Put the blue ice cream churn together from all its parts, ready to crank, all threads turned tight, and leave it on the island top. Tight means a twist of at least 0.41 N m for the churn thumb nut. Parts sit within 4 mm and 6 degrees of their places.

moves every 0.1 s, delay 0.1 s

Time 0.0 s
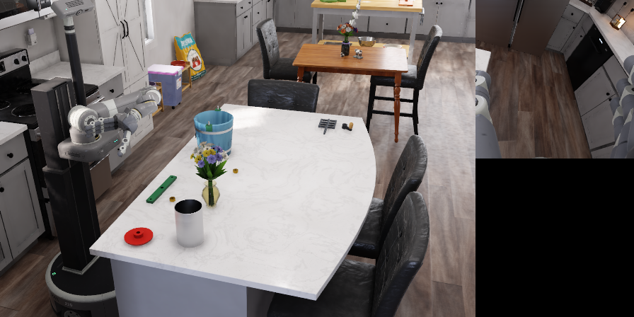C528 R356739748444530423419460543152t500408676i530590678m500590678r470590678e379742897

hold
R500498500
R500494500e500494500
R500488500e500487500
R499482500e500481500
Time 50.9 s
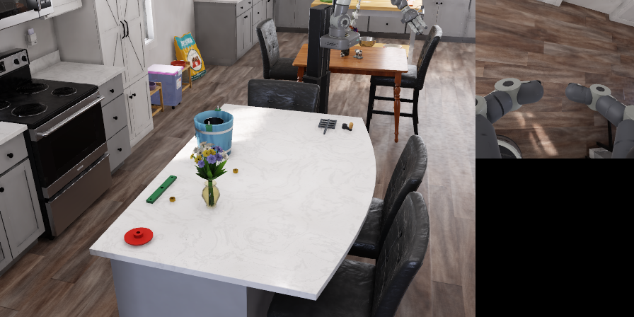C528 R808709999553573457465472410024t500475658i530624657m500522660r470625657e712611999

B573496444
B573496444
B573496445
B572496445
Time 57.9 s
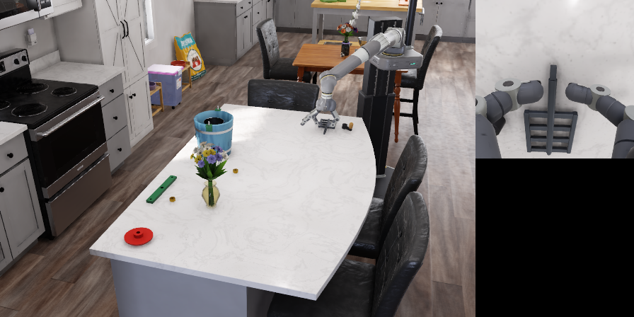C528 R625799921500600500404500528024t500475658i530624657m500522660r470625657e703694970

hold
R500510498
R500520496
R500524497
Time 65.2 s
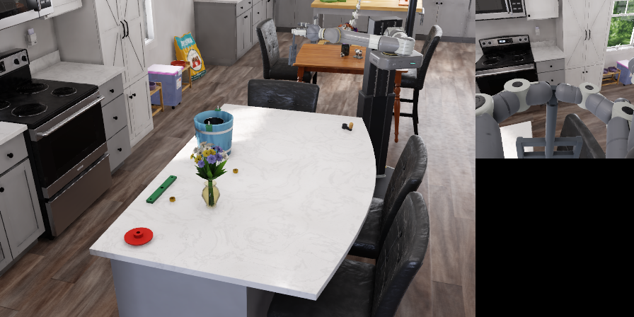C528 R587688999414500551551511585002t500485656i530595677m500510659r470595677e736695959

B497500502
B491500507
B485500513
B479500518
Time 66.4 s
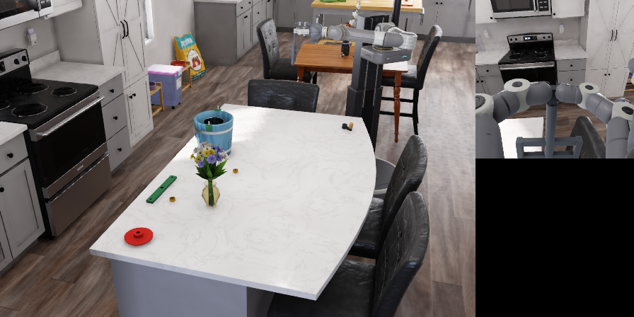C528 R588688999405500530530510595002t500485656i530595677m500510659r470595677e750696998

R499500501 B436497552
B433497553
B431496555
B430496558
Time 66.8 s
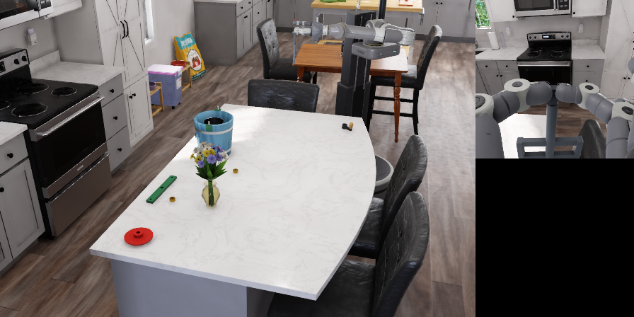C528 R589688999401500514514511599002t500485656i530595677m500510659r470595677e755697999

B429496557
B428496557
B427496558
B428496557
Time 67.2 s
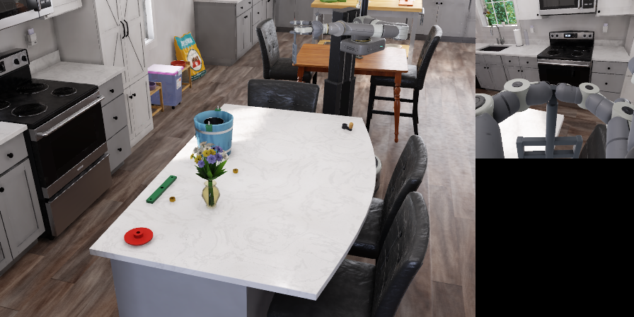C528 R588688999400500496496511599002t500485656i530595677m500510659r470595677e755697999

B429496557
B431496556
B433496554
B435496551
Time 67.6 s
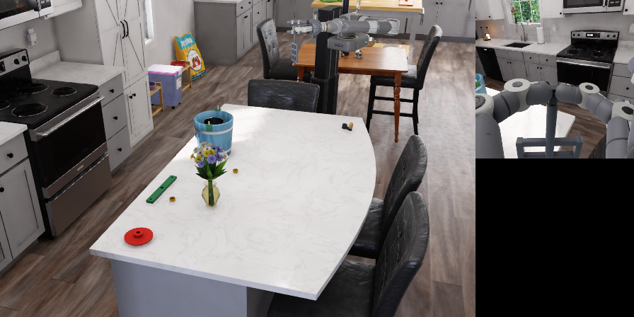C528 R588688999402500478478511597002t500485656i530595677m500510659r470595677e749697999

B438497548
B442497545
B446497544
B450497540
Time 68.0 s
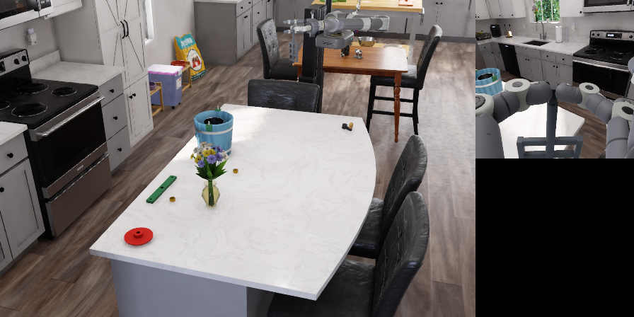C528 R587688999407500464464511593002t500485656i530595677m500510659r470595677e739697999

B455498535
B460498530
R500500499 B465498527
B471499521
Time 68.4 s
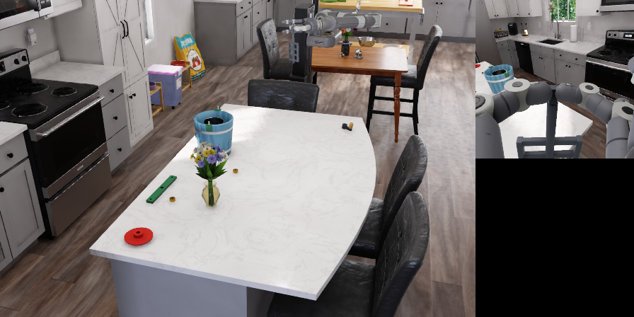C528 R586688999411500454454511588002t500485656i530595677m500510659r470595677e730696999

B477499515
R500500500 B483499511
R500500500 B489499508
B495499503
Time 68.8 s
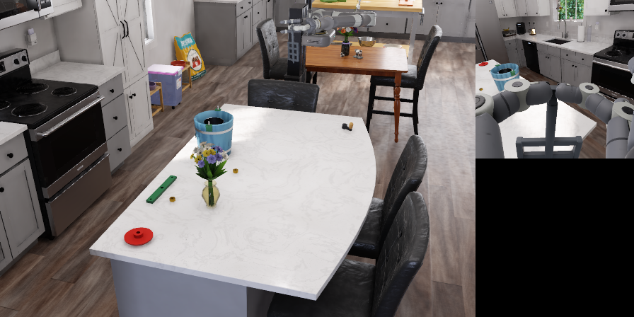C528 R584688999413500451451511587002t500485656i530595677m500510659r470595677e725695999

B497499504
B493499508
B487499513
B480499515
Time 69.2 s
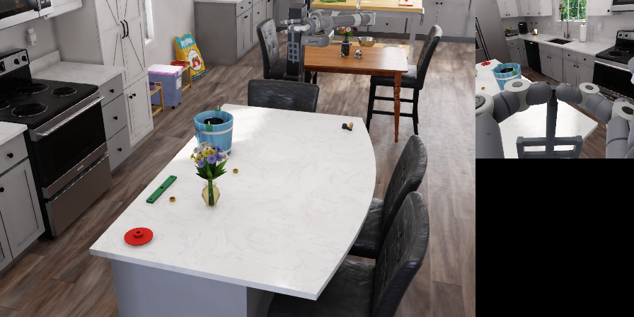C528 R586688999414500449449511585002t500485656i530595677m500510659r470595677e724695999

B474499517
B469499519
R500500500 B464499523
B458499528
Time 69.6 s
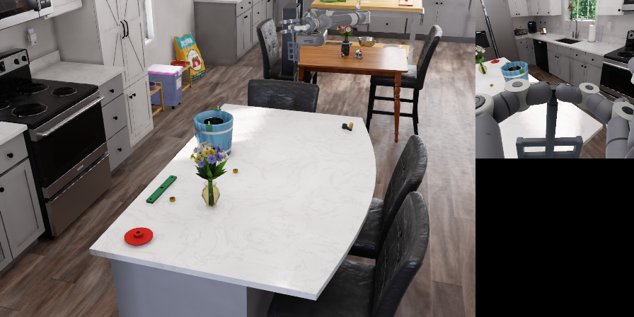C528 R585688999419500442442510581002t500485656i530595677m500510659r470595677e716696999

B453499532
Rt500517491m500471478 B449498536
B444498541
B441498543
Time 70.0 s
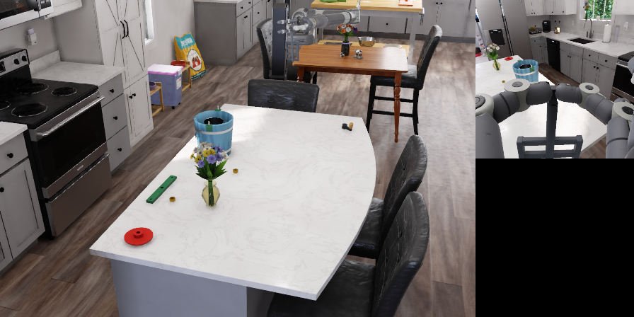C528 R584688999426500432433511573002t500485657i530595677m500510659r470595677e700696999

B438498546
R500500500 B435498550
B432497553
B430497555
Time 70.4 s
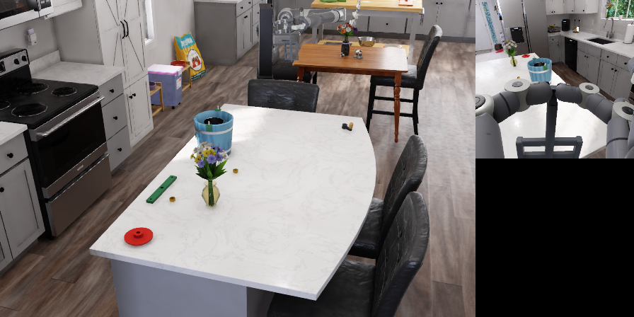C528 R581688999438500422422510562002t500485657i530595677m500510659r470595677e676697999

B429497556
B429497557
B428496558
B428496558
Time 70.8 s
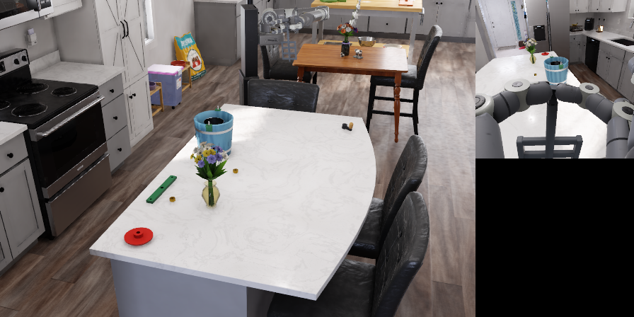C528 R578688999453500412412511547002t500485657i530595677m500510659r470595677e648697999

B429496557
B430497555
R501500499 B432497554
B434497554
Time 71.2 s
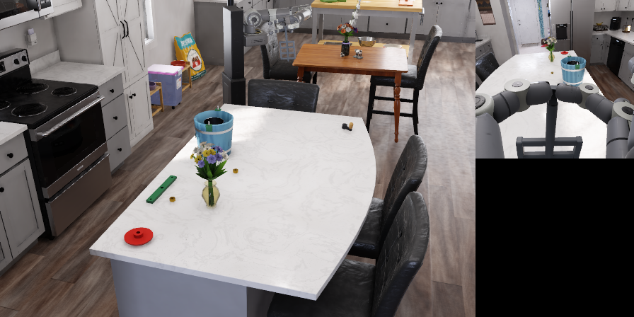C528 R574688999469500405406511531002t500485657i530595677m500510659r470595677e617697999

B437497552
B440497548
B444497545
B448498541
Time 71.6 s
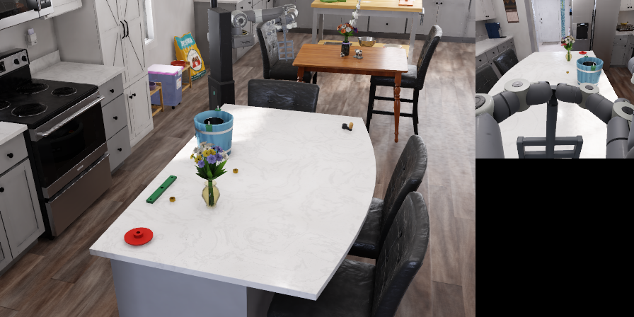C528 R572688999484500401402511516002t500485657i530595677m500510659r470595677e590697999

B452498537
B457498534
B462498530
R500500500 B467499524
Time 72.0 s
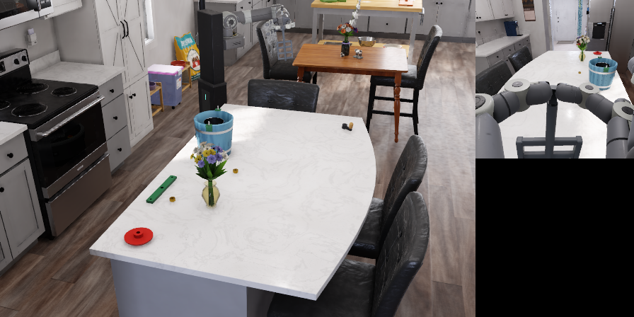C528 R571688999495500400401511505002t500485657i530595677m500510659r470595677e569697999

B473499519
B479499515
B485499511
B491500506
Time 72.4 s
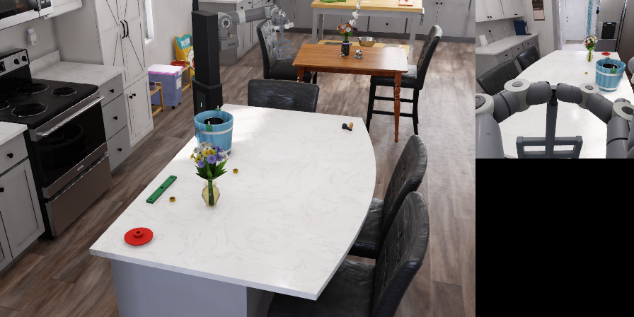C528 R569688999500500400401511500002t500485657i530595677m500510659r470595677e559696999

R500500500
B498500502
B495500504
B491500505
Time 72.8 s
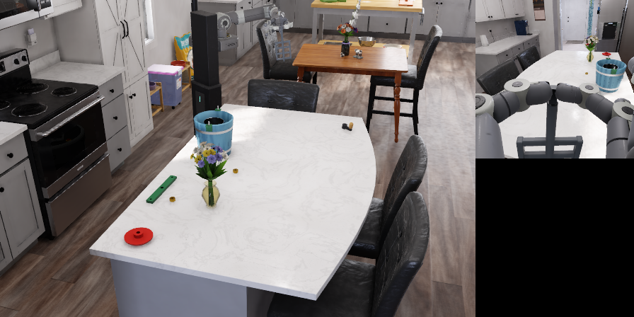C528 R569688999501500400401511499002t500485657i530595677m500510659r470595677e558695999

R498499499 B487499505
B483500504
B480500503
B477500504
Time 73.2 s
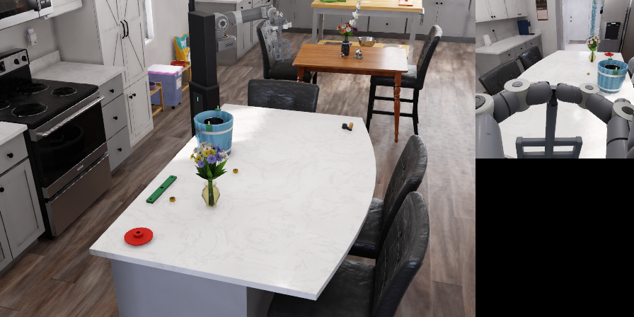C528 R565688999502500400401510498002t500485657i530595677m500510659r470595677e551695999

B473500507
B469500507
B466500508
B464499510
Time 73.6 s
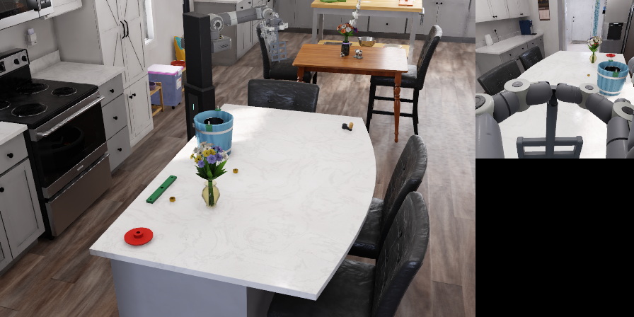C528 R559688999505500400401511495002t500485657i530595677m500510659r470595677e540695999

B461499511
B457500510
B454500511
B451499514
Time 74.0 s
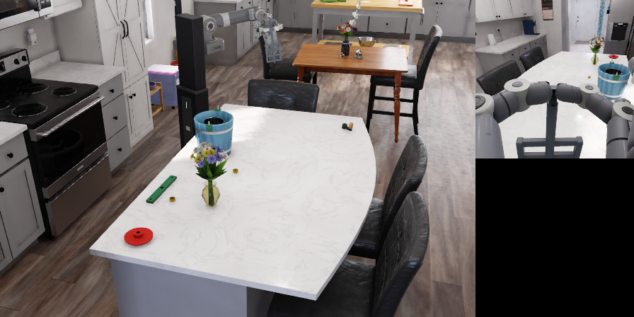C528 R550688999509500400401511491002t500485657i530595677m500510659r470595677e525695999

B448499516
B446499515
B443499515
B441499516
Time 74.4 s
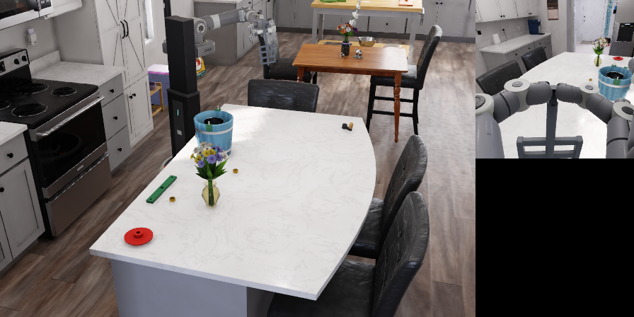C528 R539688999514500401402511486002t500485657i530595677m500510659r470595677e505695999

B439499517
B437499518
B435499519
B433499520
